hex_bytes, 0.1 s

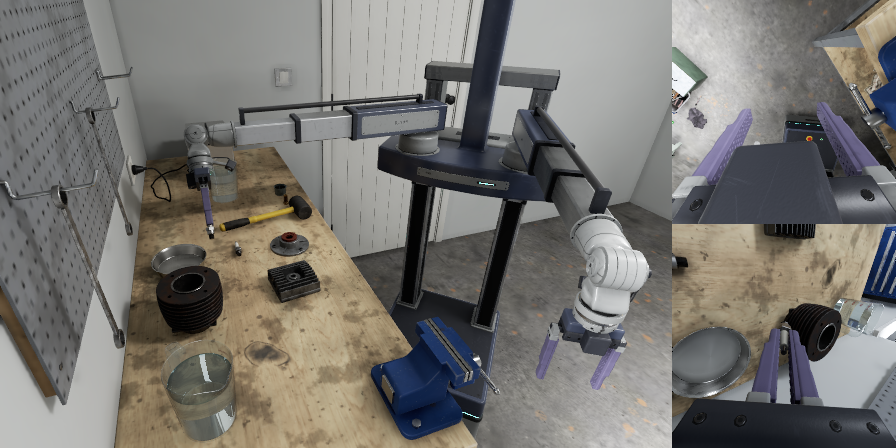R -334 537 939, 21 76 -62, 26 -65 -71, 10. L 421 595 488, 0 100 0, -97 0 23, 80. Camera 1569, 0 50 87, 100 -1 0

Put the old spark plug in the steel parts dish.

76D82F78576E818A6CFFF800800800800800800000
